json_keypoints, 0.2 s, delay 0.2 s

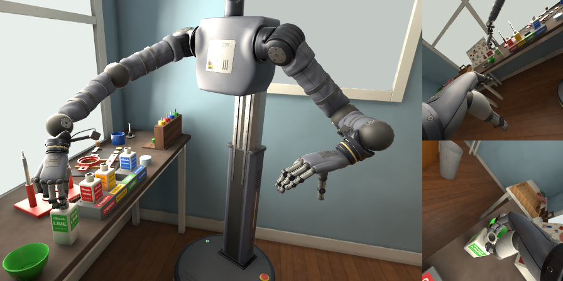R 682 -101 924, 0 0 -100, 62 78 0, 20, tips 15 30 124, 24 65 126, 7 65 125, -10 40 62, -21 39 56. L 291 432 1014, 18 -19 -96, -65 72 -26, 96, tips 15 12 123, 21 -106 124, 4 -106 125, -13 -107 122, -28 -104 102. Base. Camera 920 651 1362, -72 -61 -33, -66 75 4
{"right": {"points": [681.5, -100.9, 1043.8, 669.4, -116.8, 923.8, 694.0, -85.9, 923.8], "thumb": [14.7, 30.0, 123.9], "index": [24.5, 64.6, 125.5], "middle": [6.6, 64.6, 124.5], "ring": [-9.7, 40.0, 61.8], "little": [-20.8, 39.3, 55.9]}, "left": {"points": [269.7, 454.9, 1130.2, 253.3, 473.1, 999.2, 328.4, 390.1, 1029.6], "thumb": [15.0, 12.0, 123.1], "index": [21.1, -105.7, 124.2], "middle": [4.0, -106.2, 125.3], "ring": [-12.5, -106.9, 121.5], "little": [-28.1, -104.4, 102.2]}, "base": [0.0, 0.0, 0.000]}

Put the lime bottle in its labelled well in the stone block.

{"right": {"points": [681.3, -101.6, 1084.1, 673.8, -111.7, 964.2, 689.1, -92.4, 964.1], "thumb": [16.6, 44.4, 119.6], "index": [22.3, 54.5, 123.2], "middle": [6.3, 58.7, 122.5], "ring": [-9.6, 40.0, 57.8], "little": [-20.8, 39.8, 52.9]}, "left": {"points": [269.4, 454.7, 1130.3, 253.1, 473.0, 999.2, 328.2, 389.9, 1029.7]}}
